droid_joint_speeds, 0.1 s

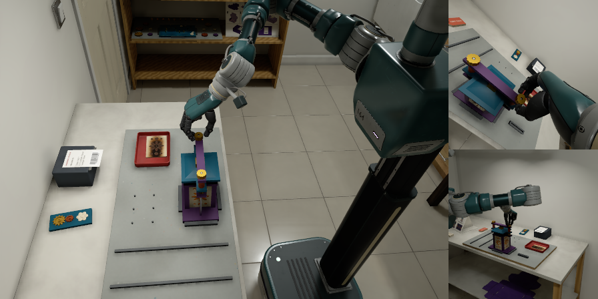R joints 105 60 -118 126 50 -59 76, 497 -168 235, -1 1 -100, 100 6 -1, 25, tips 15 26 124, 24 67 126, 5 65 125, -10 43 56, -22 42 51. Torso joints 785. Base. Camera 609 552 916, -18 -68 -71, -98 20 6

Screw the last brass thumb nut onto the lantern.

[0.25, 0.12, -0.29, -0.33, 1.21, 0.95, -2.27, 0.76, 0.000, 0.000, 0.000, 0.000, 0.000, 0.000, 0.000, 0.000, 0.000, 0.000, 0.000, 0.000, 0.000, 0.000, 0.000, -0.001, 0.000, 0.000, 0.00]
